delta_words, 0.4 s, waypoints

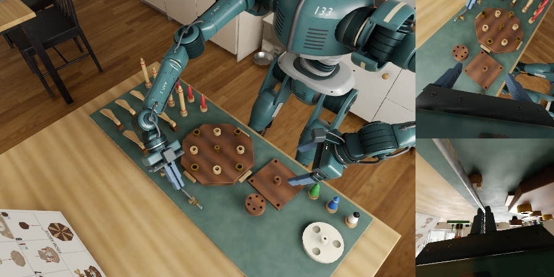R -123 796 443, 41 70 -59, 71 17 69, 4. L 202 676 427, -57 79 24, 37 -1 93, 97. Base. Camera 833, -4 79 61, 100 5 0

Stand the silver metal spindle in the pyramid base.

R right 23 up 63 away 27 tipaway 14 ccw 17 tipleft 16 close 4 L right 44 down 62 near 118 cw 22 close 53 B500500500
